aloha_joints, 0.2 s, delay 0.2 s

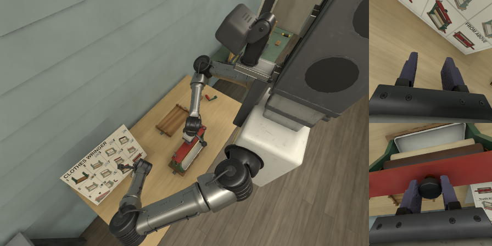R joints 76 13 -118 118 -119 71 -60, 303 -9 243, 1 -1 -100, 10 99 -1, 36. L joints 62 51 -108 100 30 -51 -81, 485 300 162, 42 6 -91, 30 -95 8, 44. Torso joints 667. Base. Camera 120 449 1203, 24 -48 -85, -86 -51 4
[1.076, 0.888, -1.888, 1.748, 0.522, -0.886, -1.420, 0.47, 1.319, 0.233, -2.065, 2.064, -2.085, 1.243, -1.056, 0.39, 0.667, 0.000, 0.000, 0.000]

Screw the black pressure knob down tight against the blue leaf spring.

[1.074, 0.889, -1.889, 1.746, 0.519, -0.884, -1.420, 0.47, 1.170, 0.294, -1.913, 2.062, -2.142, 1.379, -0.261, 0.34, 0.669, 0.000, 0.000, 0.000]
